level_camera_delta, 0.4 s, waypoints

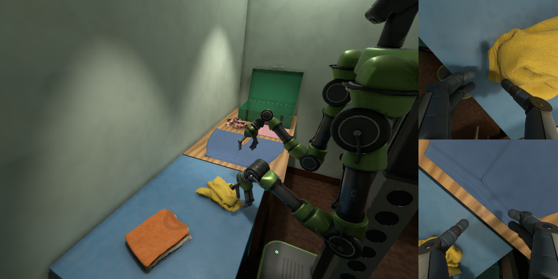R 251 604 1074, -16 98 8, 93 12 34, 69, tips 0 -43 145, 12 43 147, -12 43 147. L 177 687 699, 0 100 0, -44 0 90, 44, tips 0 31 146, 12 -30 147, -12 -30 147. Base. Camera 742, 1 46 89, 100 -2 0

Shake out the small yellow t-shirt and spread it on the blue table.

R500500500500500500501t500500500i500500500m500500500 L501526498500497501499t500500500i500500500m500500500 B500500500
